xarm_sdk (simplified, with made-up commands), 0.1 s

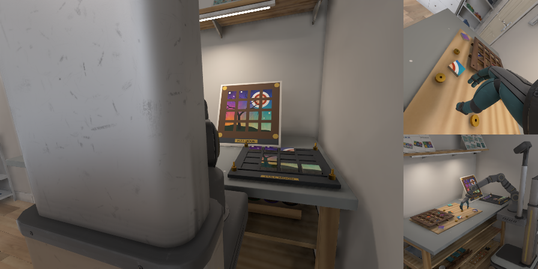R 400 443 75, -5 1 -100, 37 93 -1, 49, tips 13 8 104, 18 70 105, 4 70 106. Base. Camera -322 -172 273, 91 36 -22, 35 -93 -6
arm.set_servo_cartesian([399.6, 442.9, 74.6, -179.4, -2.9, 158.3])
arm.set_gripper_position(521)
arm.move_thumb(12.8, 8.1, 104.2)
arm.move_index(17.7, 70.1, 105.3)
arm.move_middle(3.8, 70.1, 105.6)
base.move(0.0, 0.0, 0.0)

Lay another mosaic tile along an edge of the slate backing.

arm.set_servo_cartesian([385.8, 517.2, 64.0, -180.1, -0.7, 155.0])
arm.set_gripper_position(519)
arm.move_thumb(12.5, 8.0, 104.2)
arm.move_index(17.6, 69.9, 105.3)
arm.move_middle(3.9, 70.0, 105.5)
base.move(0.0, -0.2, 0.0)
